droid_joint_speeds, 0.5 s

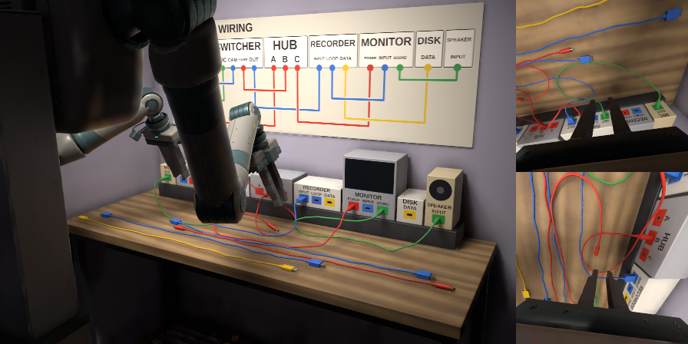R joints 22 -5 -16 97 -19 -110 106, 612 -173 97, 22 -29 -93, 96 -8 25, 20. L joints 28 24 -34 110 25 -96 30, 625 177 140, 40 -7 -91, 17 99 0, 29. Torso joints 924. Base. Camera -599 -724 515, 86 44 -24, 45 -89 -3

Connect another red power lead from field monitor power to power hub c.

[0.23, -0.13, 0.23, -0.63, 0.03, -0.08, 0.23, 0.84, 0.00, 0.00, 0.00, 0.01, 0.00, 0.00, 0.00, 0.77, -0.001, 0.000, 0.000, 0.000]
